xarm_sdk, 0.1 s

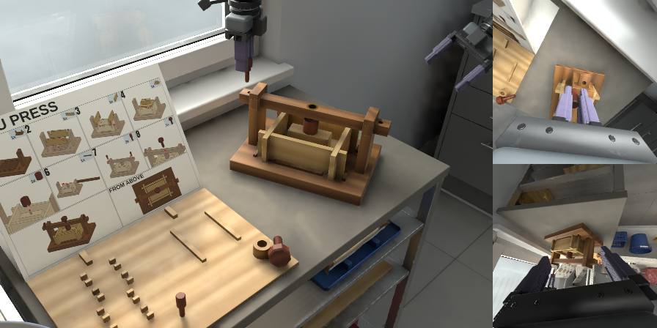R 309 -234 199, 14 74 -66, -95 -9 -30, 94. L 479 228 247, 0 0 -100, 63 -78 0, 15. Base. Camera -453 725 756, 70 -38 -60, -47 -88 2
right.set_servo_cartesian([308.8, -233.9, 199.2, -156.0, 43.5, -67.6])
right.set_gripper_position(850)
left.set_servo_cartesian([479.5, 227.9, 246.7, 179.9, 0.0, 38.8])
left.set_gripper_position(139)
base.move(0.0, 0.0, 0.0)

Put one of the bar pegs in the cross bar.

right.set_servo_cartesian([308.5, -233.9, 199.2, -156.0, 43.5, -67.6])
left.set_servo_cartesian([496.4, 210.9, 230.7, 180.2, -0.5, 38.3])
left.set_gripper_position(4)
base.move(0.0, -0.1, 0.0)
